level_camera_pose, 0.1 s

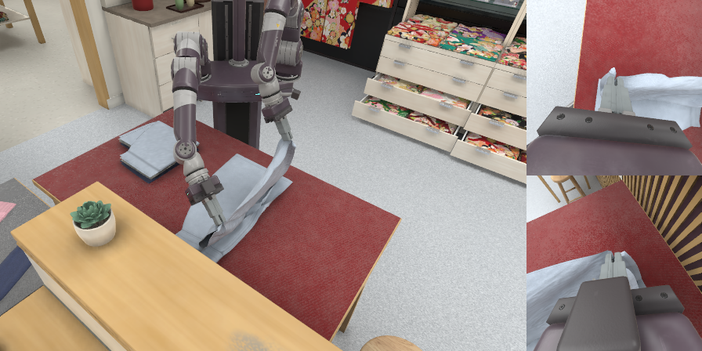R -86 762 684, 50 61 -62, -78 0 -63, 4. L 117 675 997, 41 86 -30, -61 1 -79, 3. Base. Camera 907, 3 65 76, 100 -5 0
R479691421550561438422500437004 L529669499541586470439501421003 B500500500

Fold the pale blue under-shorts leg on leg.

R481688419547560435419500441006 L534665496541586469439501421005
